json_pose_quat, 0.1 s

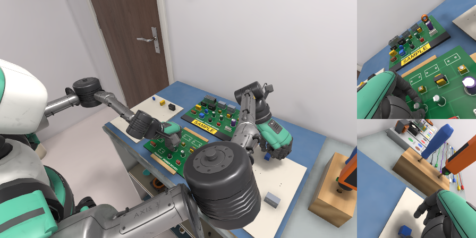R 666 -353 61, 0 0 -100, -1 -100 0, 21, tips 15 21 124, 15 71 125, 7 44 74, -10 40 66, -21 39 59. L 491 -72 45, 2 1 -100, -98 -17 -2, 1, tips 15 -36 124, 16 -58 125, 6 -45 63, -11 -43 56, -22 -42 51. Base. Camera 216 -425 551, 51 57 -64, 69 -72 -10
{"right": {"position": [0.666, -0.353, 0.061], "rotation": [0.002, 1.000, -0.005, -0.002], "gripper": 0.021, "thumb": [0.015, 0.021, 0.124], "index": [0.015, 0.071, 0.125], "middle": [0.007, 0.044, 0.074], "ring": [-0.010, 0.040, 0.066], "little": [-0.021, 0.039, 0.059]}, "left": {"position": [0.491, -0.072, 0.045], "rotation": [0.010, -0.765, 0.643, -0.004], "gripper": 0.001, "thumb": [0.015, -0.036, 0.124], "index": [0.016, -0.058, 0.125], "middle": [0.006, -0.045, 0.063], "ring": [-0.011, -0.043, 0.056], "little": [-0.022, -0.042, 0.051]}, "base": [0.000, 0.000, 0.000]}

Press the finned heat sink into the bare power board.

{"right": {"position": [0.667, -0.353, 0.060], "thumb": [0.015, 0.022, 0.124], "ring": [-0.010, 0.040, 0.065]}, "left": {"position": [0.490, -0.070, 0.035], "rotation": [0.010, -0.765, 0.644, 0.000], "gripper": 0.000, "thumb": [0.018, -0.058, 0.115], "index": [0.020, -0.036, 0.116], "middle": [0.006, -0.045, 0.062], "ring": [-0.010, -0.042, 0.056]}}
